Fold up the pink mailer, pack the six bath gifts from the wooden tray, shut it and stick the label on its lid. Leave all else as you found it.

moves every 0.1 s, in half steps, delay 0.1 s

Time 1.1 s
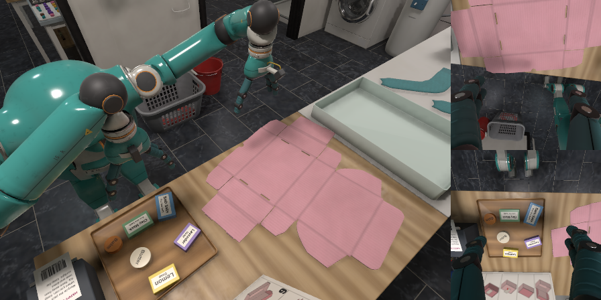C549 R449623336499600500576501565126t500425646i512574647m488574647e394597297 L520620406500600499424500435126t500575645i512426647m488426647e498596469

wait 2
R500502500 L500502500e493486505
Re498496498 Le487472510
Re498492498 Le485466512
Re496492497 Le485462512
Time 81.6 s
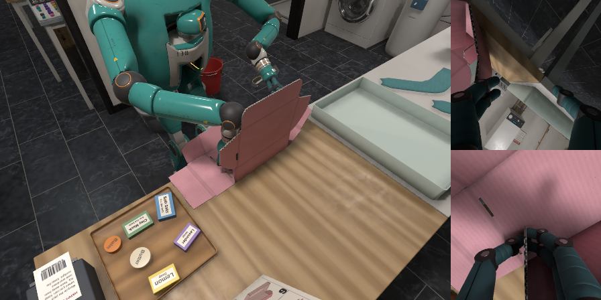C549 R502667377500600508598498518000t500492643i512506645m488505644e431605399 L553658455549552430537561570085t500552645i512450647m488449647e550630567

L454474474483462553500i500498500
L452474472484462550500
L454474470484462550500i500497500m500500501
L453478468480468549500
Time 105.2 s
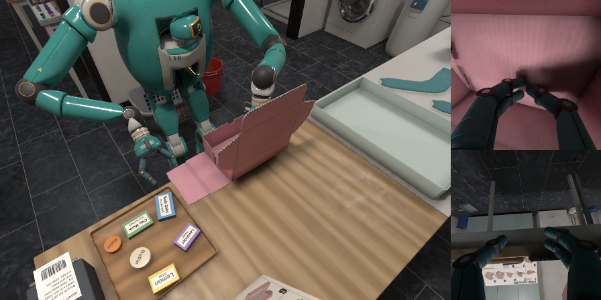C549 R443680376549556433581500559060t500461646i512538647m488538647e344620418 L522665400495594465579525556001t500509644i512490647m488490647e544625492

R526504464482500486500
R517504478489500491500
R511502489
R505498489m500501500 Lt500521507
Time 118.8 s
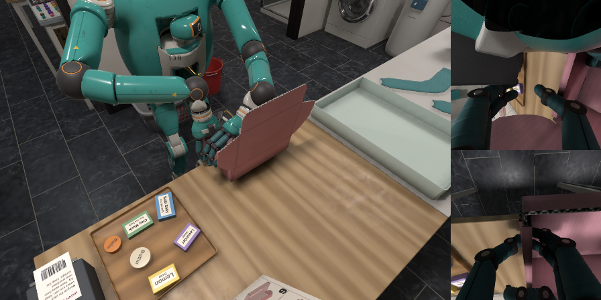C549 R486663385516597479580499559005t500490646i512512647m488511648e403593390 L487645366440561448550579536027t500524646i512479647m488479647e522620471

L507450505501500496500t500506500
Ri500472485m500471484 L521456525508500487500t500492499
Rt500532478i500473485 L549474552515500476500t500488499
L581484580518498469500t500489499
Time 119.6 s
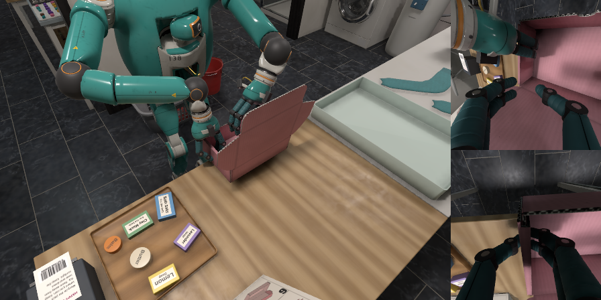C549 R486662383515597479581500559003t500490645i512510647m488510647e403592390 L511633390462583458568555548029t500524646i512477647m488477647e542616482

R533500455 L580502607519500473500
R538502451 L572502606519500473500e557480565
R538500451 L566502606517500474500e569452578
R531500460 L561502613517500474500e572434590
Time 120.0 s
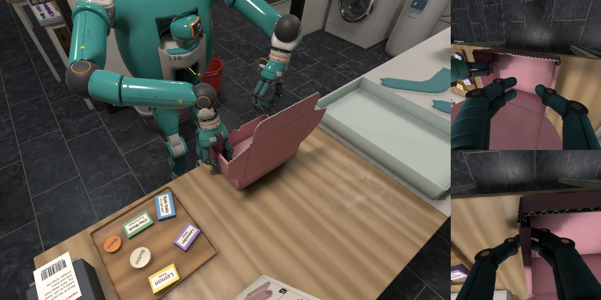C549 R493662374515597480581500559003t500490645i512510647m488510647e410592391 L530633414482593469577533555029t500524646i512477647m488477647e556613497

R521500473 L558502618517498476500e558436591
R510504487 L548506609517498478500e543448583
R503502496 L538506594516500480500e532448573
L530506575512500486500e522460558
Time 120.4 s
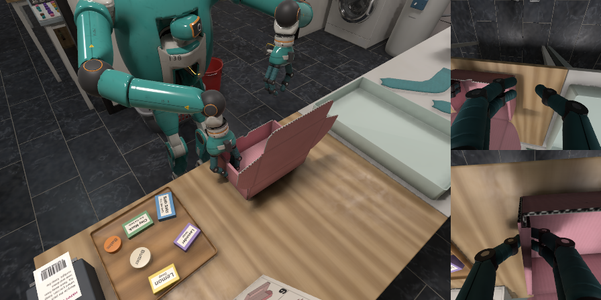C549 R498662368515597480581500559003t500490645i512510647m488510647e416592392 L543633439501598480581511558029t500524646i512477647m488477647e569600517

L521504554507500491500
L510504531505500493500
L503500510
hold
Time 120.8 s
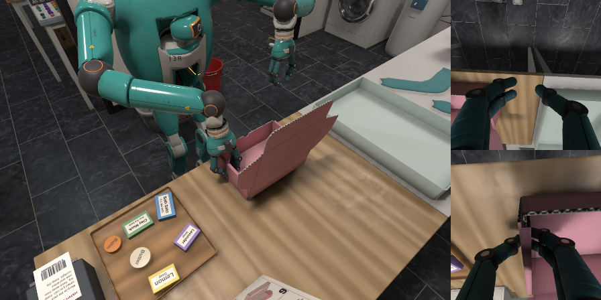C549 R498662368515597479581500559003t500490645i512510647m488510647e415593392 L548634452510598485581500558029t500524646i512477647m488477647e572595527

hold
hold
R500500500
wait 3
Rt500522488i500481491m500480491 L498502514502500502500
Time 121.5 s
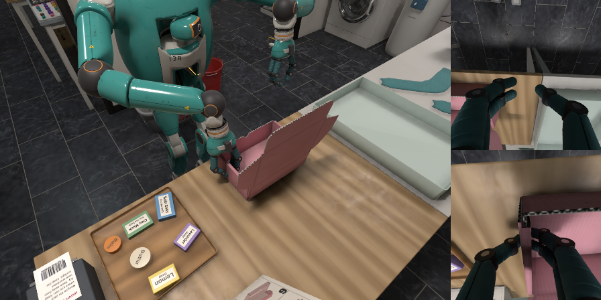C549 R498662368515597479581500559003t500490645i512510647m488510647e415593392 L548634452510598486581500558029t500524646i512477647m488477647e572595527

R498496502t500505498i500495499m500495499 L496504531504502503500
R498480502t500499500i500501500m500501500 L492506549504502503500
R500460500t500498500i500502500m500502500 L488506562507504505500
R498440500t500497499i500503499m500503499e495462493 L487506568507504505500
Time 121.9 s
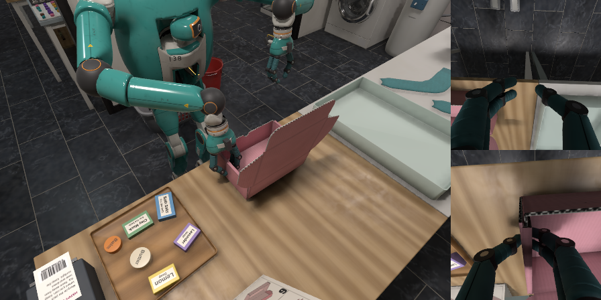C549 R498659368515597479581500559007t500488646i512511648m488512648e415592392 L547635460508599489582500557029t500524646i512477647m488477647e573594532

R490426497t500496499i500505499m500506499e487454492 L486508566507504505500
R458424489t500487499i500511499m500513498e458456487 L491506554507502505500
R423436484504500503500t500490500m500510499 L492504535506502503500
R404460490509502507500i500507500m500506500 L494502517
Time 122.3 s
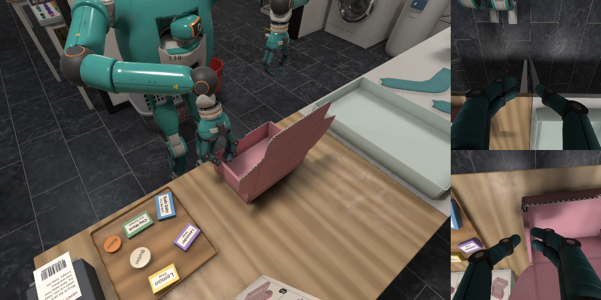C549 R491643366515597479581500559022t500480645i512518646m488520647e410583390 L545636473504600493583500556029t500524646i512477647m488477647e573590544

R398482505511504509500 L499502504
R390492522511504509500
R384496535513502508500m500499500
R387496543511502509500
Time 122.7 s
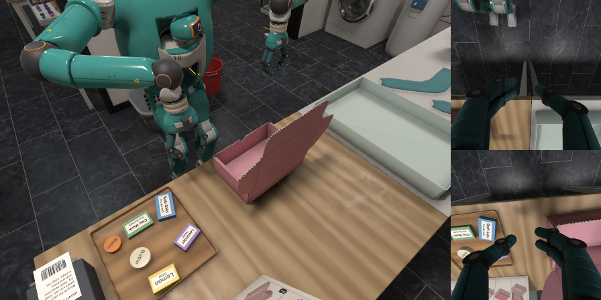C549 R468639369509599487582500557030t500476645i512523646m488523647e391578388 L544637475504600494584500555029t500524646i512477647m488477647e573589545

R399498543509504509500t500501500e415476515
R422500538509502507500
R445502529507502505500
R472502516
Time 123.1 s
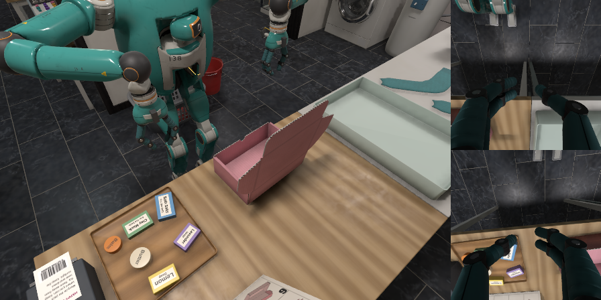C549 R448638378505600493583500556029t500477645i512523646m488523647e371574391 L544637475504600494584500555029t500524646i512477647m488477647e573589545

hold
hold
hold
B504499501
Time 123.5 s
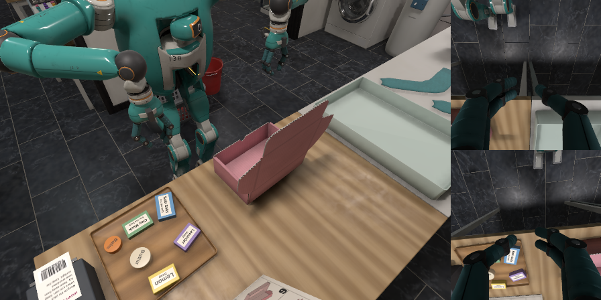C549 R445638379504600494583500555029t500477645i512523646m488523647e368573392 L544637475504600494584500555029t500524646i512477647m488477647e573589545

B515497503
B530495506
B543493509
B552492510
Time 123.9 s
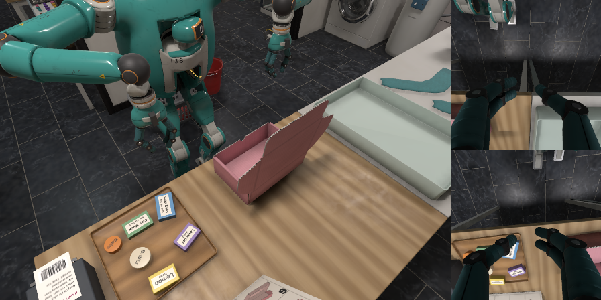C549 R450638372504600494583500556029t500477645i512523646m488523647e372573385 L548636468505600494583500556029t500524646i512477647m488477647e575589541

B553491510
B548492510
B538494508
B524496505
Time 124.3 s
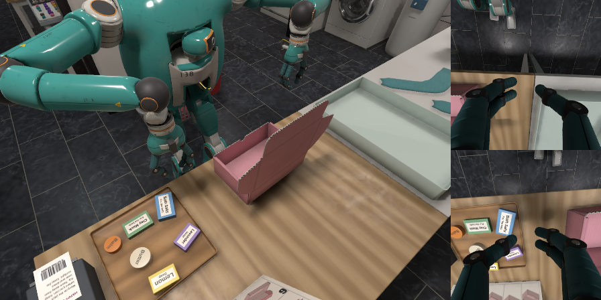C549 R463638352504600494581500558029t500477645i512523646m488523647e386574362 L558637452504600495581500558029t500524646i512477647m488477647e583589524

hold
hold
hold
hold
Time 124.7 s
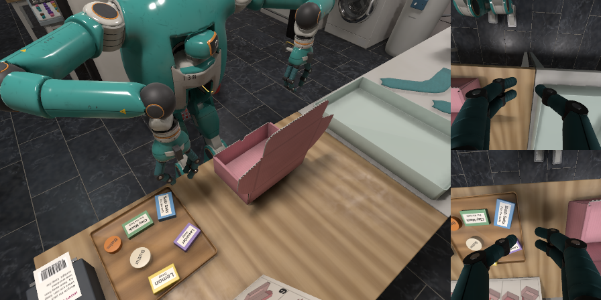C549 R467638348504600494581500559029t500477645i512523646m488523647e390574356 L560637448504600495581500559029t500524646i512477647m488477647e586589519

hold
hold
hold
hold
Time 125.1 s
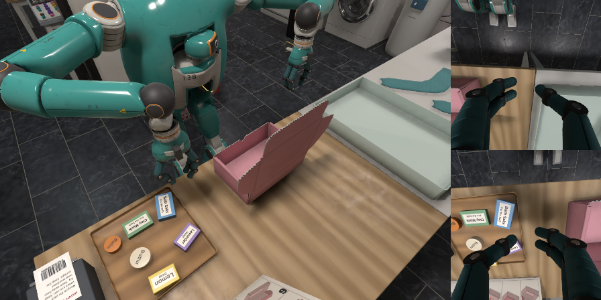C549 R467638347504600494581500559029t500477645i512523646m488523647e389574357 L561637448504600495581500559029t500524646i512477647m488477647e586589520

hold
R500500498500502500500t500498500i500501500m500501500
R493502495500512500500t500490500i500509500m500509500
R485506490498522500500t500483500i500517500m500517500
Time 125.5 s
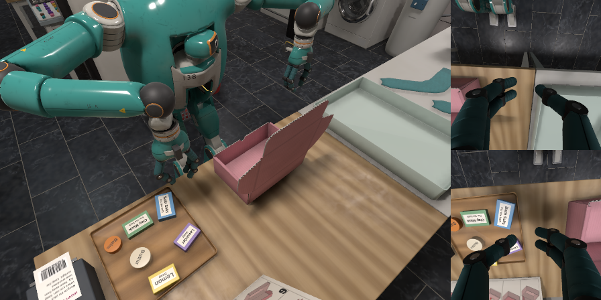C549 R467638347504600494581500559029t500477645i512523646m488523647e389573357 L561637448504600495581500559029t500524646i512477647m488477647e586589520

R474510485498536500500
R465512480498550500500
R458514473496564501500t500496500
R452516468496574501500
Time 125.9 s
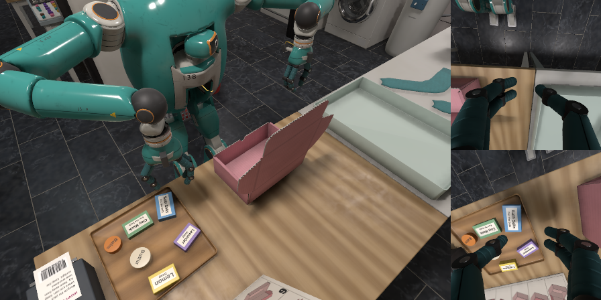C549 R461640344502600492594501535060t500461645i512538647m488538647e386573358 L561637448504600495581500559029t500524646i512477647m488477647e586589520

R449518466496576501500
R449516466494576501500
R450518468496578501500
R450516468496576501500e483494508
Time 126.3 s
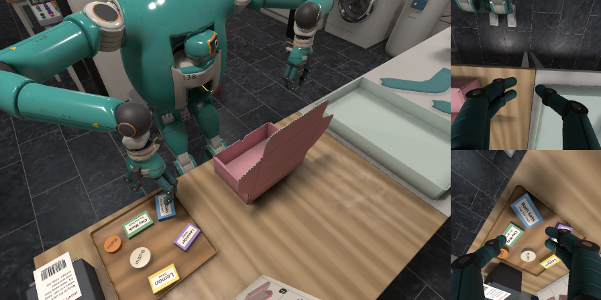C549 R449644336495599489596501471063t500459645i512539646m488539647e380574360 L560637448504600495581500559029t500524646i512477647m488477647e586589520

R454516470496570501500e489494506
R460512473496562501500
R467512480498550500500
R478506485498534500500
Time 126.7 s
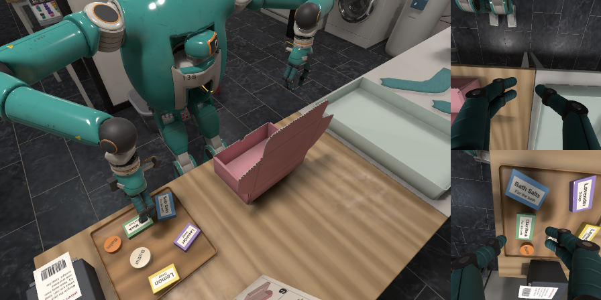C549 R439648330489599490569500427063t500459645i512539646m488539647e376573361 L560637448504600495581500559029t500524646i512477647m488477647e586589520

R489504491498518502500
R496502499
R500500500500500500500
R500500500
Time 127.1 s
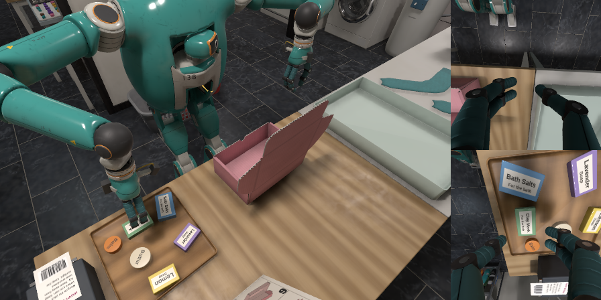C549 R436648328487599491559500420063t500459645i512539646m488539647e376573362 L561637448504600495581500559029t500524646i512477647m488477647e586589520

R500504500t500499500i500501500m500501500
R498526496
R495552491
R495566491
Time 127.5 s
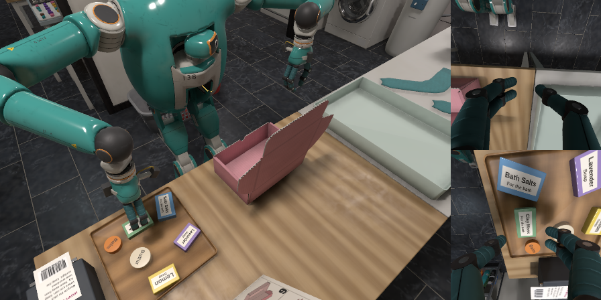C549 R436652328487599491560500420064t500459645i512540646m488540647e376574361 L561637448504600495581500559029t500524646i512477647m488477647e586589520

R497568494500502500500
R500552498
R500534500
R500516502
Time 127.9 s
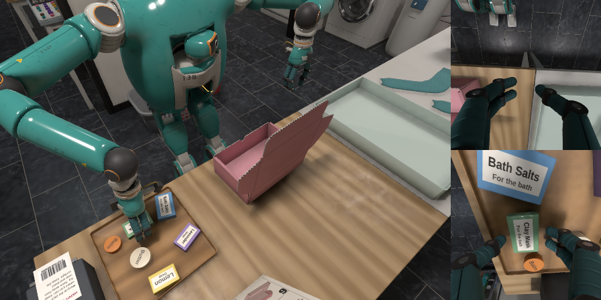C549 R435664326487599491559501419064t500459645i512540646m488540647e378581360 L560637448504600495581500559029t500524646i512477647m488477647e586589520

R500504500
hold
hold
Rt500516500m500487500
Rt500516501i500502501m500486500
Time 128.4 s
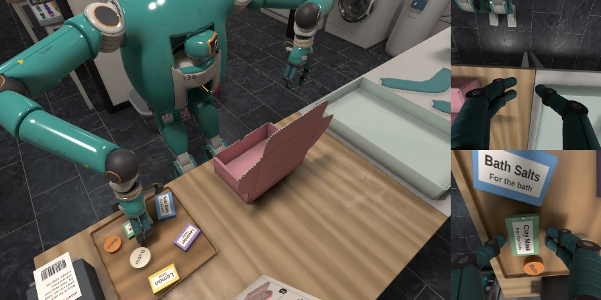C549 R435666326487599490559500419064t500459645i512539646m488540647e378582360 L561637448504600495581500559029t500524646i512477647m488477647e586589520

Rt500521497i500492500m500483497
Rt500521495i500490501m500483496
Rt500523492i500490501
Rt500523491i500494501
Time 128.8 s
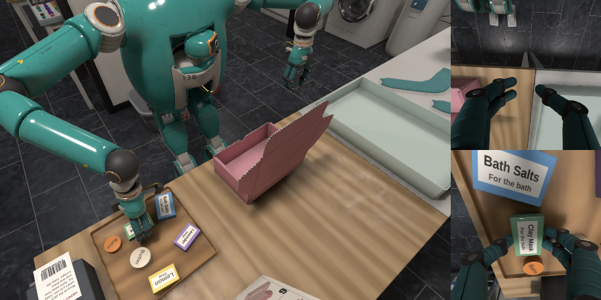C549 R435666326488599490559499419044t500474645i512536647m488533647e378582360 L561637448504600495581500559029t500524646i512477647m488477647e586589520

Rt500524490i500497501m500480496
Ri500497501
Rm500478495
Rm500477495
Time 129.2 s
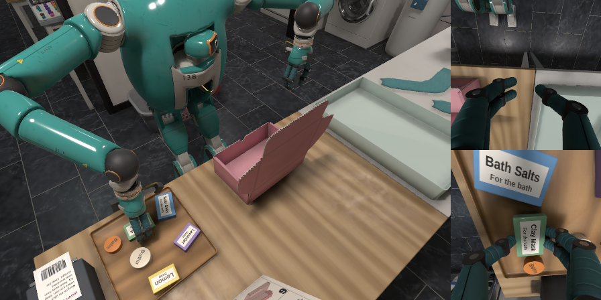C549 R435666326488599490559499419042t500477644i512537648m488536648e378581361 L560637448504600495581500559029t500524646i512477647m488477647e586589520

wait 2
R498486500
R498464500
R502438500500498500500i500494500
R509422505500496500500i500492500
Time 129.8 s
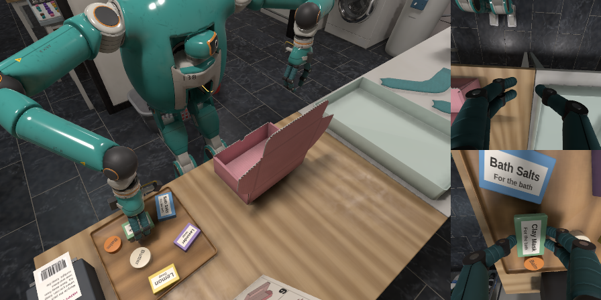C549 R435662327487599491559500419042t500478644i512539648m488537648e377580361 L560637448504600495581500559029t500524646i512477647m488477647e586589520

R535418520500488500500i500491500m500480496e512466496
R565422534500478502500i500490500e533474488
R584446544500464502500
R595474550500452500500t500519492m500479496
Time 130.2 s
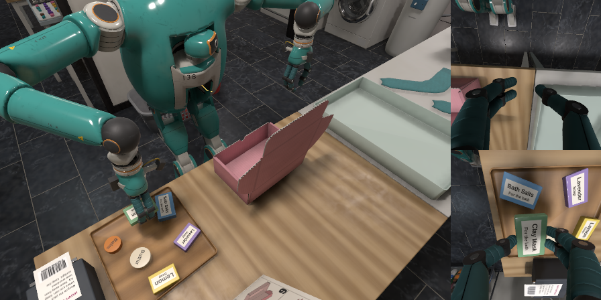C549 R443645331489599489566499425042t500479644i512539649m488538648e379573360 L560637448505600495581500559029t500524646i512477647m488477647e586589520

R604488555500446500500
R610488556500446500500
R615492560500446500500e594512482
R617496560500446500500e601510487
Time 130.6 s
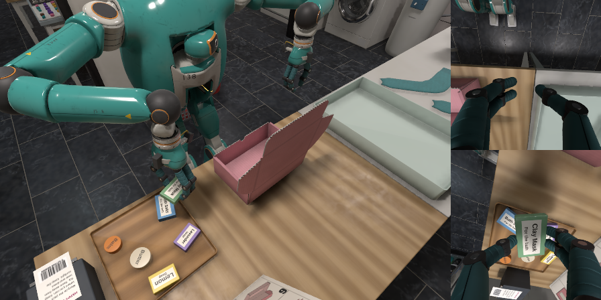C549 R466640342493599486590500456042t500479643i512539649m488538648e395576355 L560637448504600495581500559029t500524646i512477647m488477647e586589520

R617498560502444500500e602512493
R613500560502444500500e601512501
R612502558500446498500e602512509
R614504558500446498500e603510519
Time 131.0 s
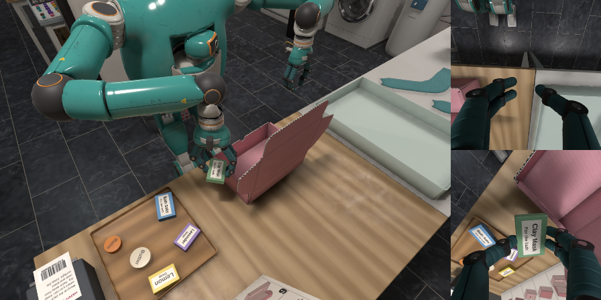C549 R489640354498599485600501493042t500479643i512539649m488538648e418579354 L561637448504600495581500559029t500524646i512477647m488477647e586589520

R615510560500446498500e602510525
R612510558500446498500
R602518553500448498500
R593524547500452498500
